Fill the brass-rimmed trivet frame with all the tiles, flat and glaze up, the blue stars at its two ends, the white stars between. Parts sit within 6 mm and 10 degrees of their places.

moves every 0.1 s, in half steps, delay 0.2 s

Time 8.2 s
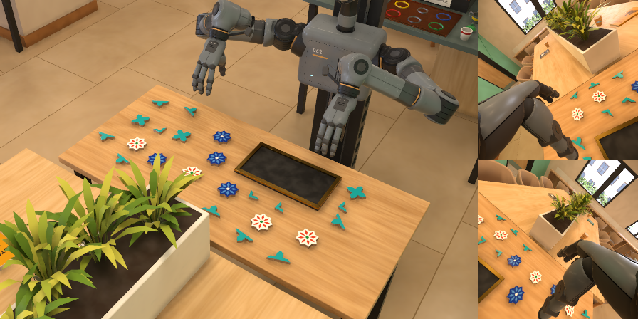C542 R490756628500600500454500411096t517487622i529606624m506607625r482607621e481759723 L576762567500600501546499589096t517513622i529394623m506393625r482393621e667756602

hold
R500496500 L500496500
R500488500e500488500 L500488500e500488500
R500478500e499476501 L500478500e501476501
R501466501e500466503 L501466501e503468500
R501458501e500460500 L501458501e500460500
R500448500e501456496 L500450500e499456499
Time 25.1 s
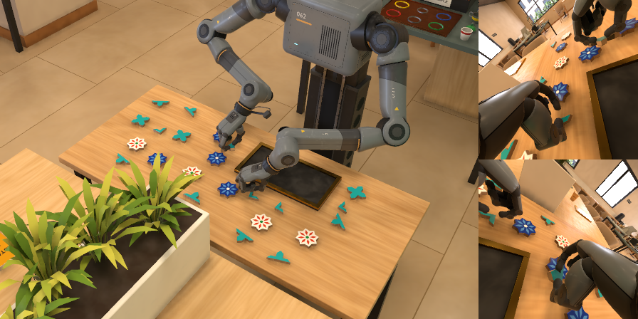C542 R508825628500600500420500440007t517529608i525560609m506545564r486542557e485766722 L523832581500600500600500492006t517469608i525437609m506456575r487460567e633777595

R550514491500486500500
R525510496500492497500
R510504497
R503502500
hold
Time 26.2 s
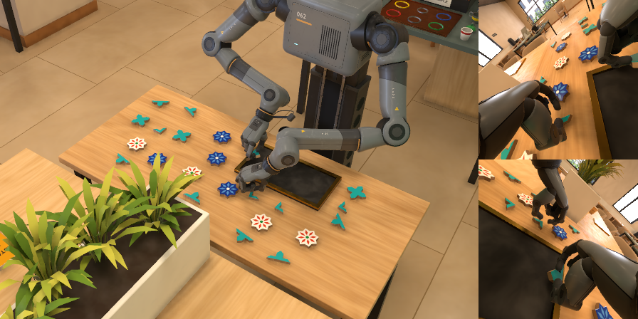C542 R527830624501600500432500427007t517529608i525560609m506545564r486542557e490773714 L523832581500600500600500492006t517469608i525437609m506456575r487460567e633777595

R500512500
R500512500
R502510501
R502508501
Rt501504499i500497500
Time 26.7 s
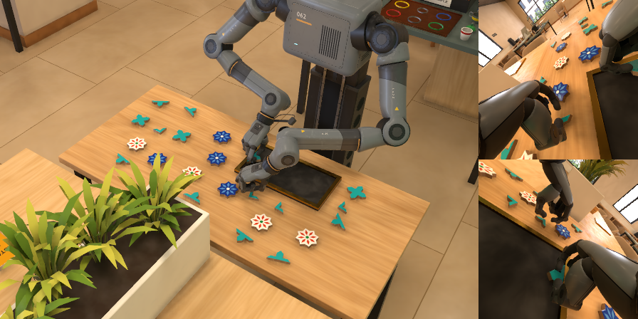C542 R528833623500600500432500427007t517529608i525560609m506545564r486542557e491774714 L523832581500600500600500492006t517469608i525437609m506456575r487460567e633777595

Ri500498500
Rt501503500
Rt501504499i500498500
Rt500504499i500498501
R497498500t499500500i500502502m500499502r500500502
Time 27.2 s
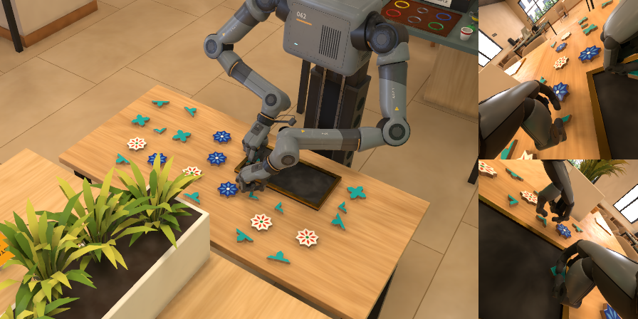C542 R528834623501600500432500427000t518537606i524552605m506545564r486542557e491774714 L523832581500600500600500492006t517469608i525437609m506456575r487460567e633777595

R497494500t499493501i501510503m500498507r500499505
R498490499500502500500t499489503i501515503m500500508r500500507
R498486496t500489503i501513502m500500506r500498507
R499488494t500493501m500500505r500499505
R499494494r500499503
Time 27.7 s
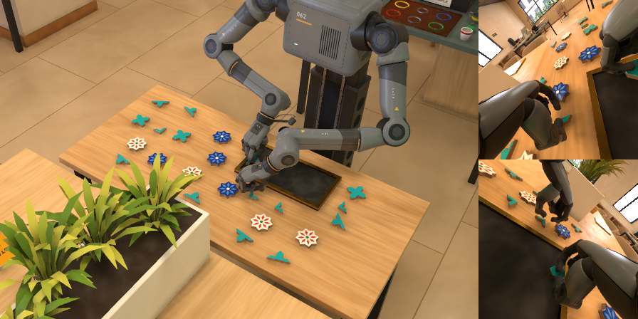C542 R528833623501600500432500427003t517532607i525560608m506544570r487542561e491774714 L523832581500600500600500492006t517469608i525437609m506456575r487460567e633777595

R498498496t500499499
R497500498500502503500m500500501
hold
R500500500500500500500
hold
